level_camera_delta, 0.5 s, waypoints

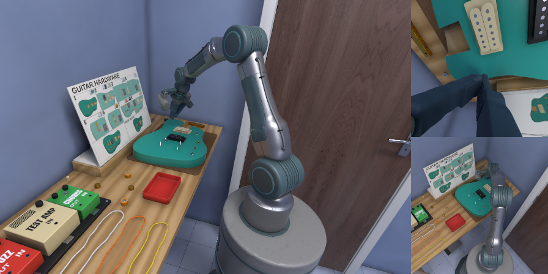R -128 467 1077, -24 92 30, -74 2 -67, 0. Base. Camera 575, 4 47 88, 100 -9 0

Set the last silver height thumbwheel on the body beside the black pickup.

R499526593463586548501 B500500500
